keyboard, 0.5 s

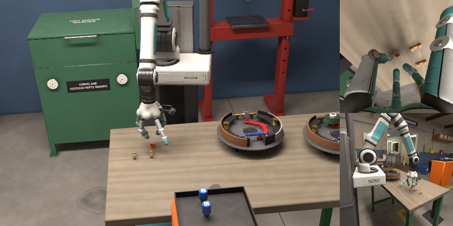R -112 937 1543, 1 100 0, -97 1 -24, 33, tips 0 -25 147, 113 -37 129, 14 20 146, -14 20 146, -112 -37 130. Base. Camera 1006, -2 48 88, 100 4 0

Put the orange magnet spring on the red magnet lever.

> a1 f12 x1
